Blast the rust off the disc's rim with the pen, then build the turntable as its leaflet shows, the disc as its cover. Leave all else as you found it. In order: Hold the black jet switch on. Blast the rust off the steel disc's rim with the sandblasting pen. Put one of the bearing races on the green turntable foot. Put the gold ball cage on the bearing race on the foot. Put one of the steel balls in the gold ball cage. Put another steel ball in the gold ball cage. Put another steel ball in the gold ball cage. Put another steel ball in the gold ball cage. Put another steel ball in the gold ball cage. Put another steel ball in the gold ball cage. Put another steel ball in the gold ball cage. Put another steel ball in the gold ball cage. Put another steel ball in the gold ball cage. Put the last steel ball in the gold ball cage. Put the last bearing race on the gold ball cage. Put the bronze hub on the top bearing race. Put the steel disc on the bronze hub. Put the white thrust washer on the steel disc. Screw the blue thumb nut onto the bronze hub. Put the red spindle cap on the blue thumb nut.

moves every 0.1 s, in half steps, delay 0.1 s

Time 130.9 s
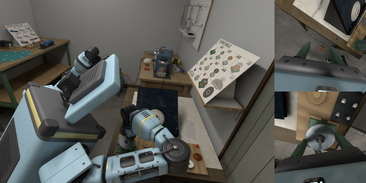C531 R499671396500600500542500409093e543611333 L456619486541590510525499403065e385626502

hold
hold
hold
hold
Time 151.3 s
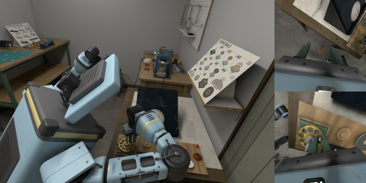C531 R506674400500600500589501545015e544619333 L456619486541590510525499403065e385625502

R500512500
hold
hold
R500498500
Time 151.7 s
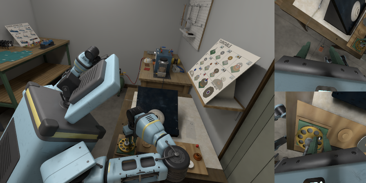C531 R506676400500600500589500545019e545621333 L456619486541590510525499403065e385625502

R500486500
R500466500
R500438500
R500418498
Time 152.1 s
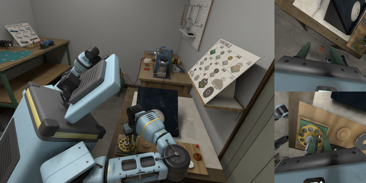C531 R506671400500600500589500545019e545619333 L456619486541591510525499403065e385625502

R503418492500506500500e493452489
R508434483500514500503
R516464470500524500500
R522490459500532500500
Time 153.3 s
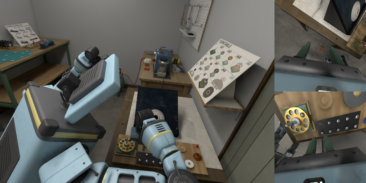C531 R516662379500600500600500493026e543615307 L456619486541590510525499403065e385626502

R503552490
R503532494
R500514498
R500504500
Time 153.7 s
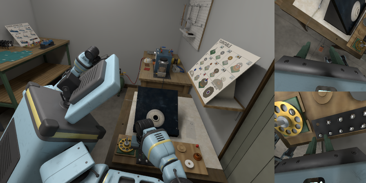C531 R518674376500600500600500491026e543620303 L456619486541590510525499403065e385626502

R500500500
hold
hold
hold
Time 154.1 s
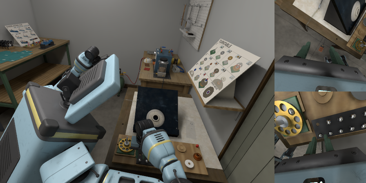C531 R518675376500600500600500491026e543621303 L456619486541590510525499403065e385626502

hold
hold
hold
R502516502
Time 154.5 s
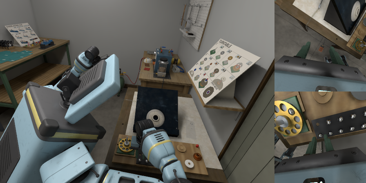C531 R518674376500600500600500491026e543621303 L456619486541590510525499403065e385626502

R502532502
R500536500500502500500
R500530500
R500516500
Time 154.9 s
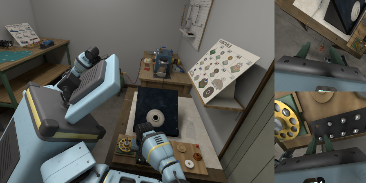C531 R518680376500600500600500490026e543623303 L456619486541591510525499403065e385626502

hold
R500500500
R500500500500500500487
hold
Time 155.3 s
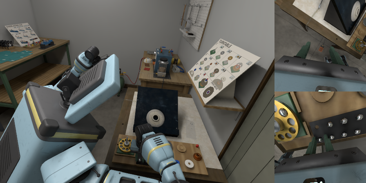C531 R518682376500600500600500490026e544624303 L456619486541590510525499403065e385626502

hold
hold
R500494500500498500500
R498480502500494500500
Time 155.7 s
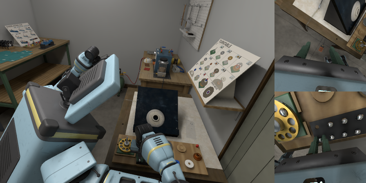C531 R518682376500600500600500490015e544624303 L456619486541590510525499403065e385626502

R493456505500486500500
R489430507500478500500
R483412510500472500500e499454520
R476404515500470500500e498446528 Le498498500
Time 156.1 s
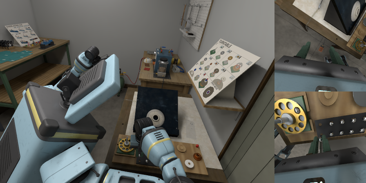C531 R516670377500600500600500503015e544620304 L456619486541591510525499403065e385626502

R458418527500466500500
R436448538500464500500
R423474548500466500500
R416492551500470500500
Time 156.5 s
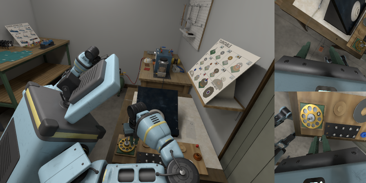C531 R506655384500600500596499528015e544611314 L456619486541591510525499403065e385625502

R427510545500476500500e492484588
R445530533500482502500
R467550520500488502500
R487568508
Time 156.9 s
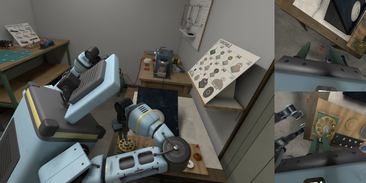C531 R492659392500600500590500543015e543608333 L456619486541591510525499403065e385626502

R498564500
R500544498
R500524500
R500510500
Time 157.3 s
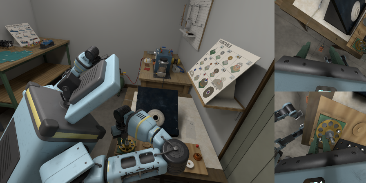C531 R491671392500600500590500544015e544615336 L456619486541590510525499403065e385625502

hold
hold
hold
hold
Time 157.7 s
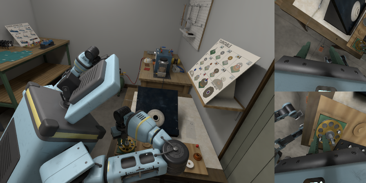C531 R491671393500600500590500544015e544616336 L456619486541590510525499403065e385625502

hold
hold
hold
R498510500
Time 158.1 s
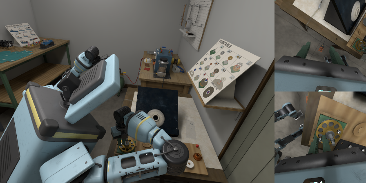C531 R491671392500600500590500544015e544616336 L456619486541590510525499403065e385625502

R498518500
R498522500
R500518500500500498504
R500512500
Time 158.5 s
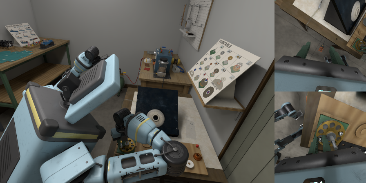C531 R490675392500600500590500544015e544618336 L456619486541591510525499403065e385625502

Re500494500
hold
R500498500
R500486500
